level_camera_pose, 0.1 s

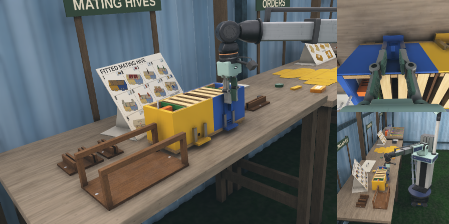R 195 282 953, 2 100 -2, -75 1 -66, 24. Camera 408, -3 31 95, 100 10 0
R549571488502600498425501434024

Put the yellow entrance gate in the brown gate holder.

R548559493504600501419504441024
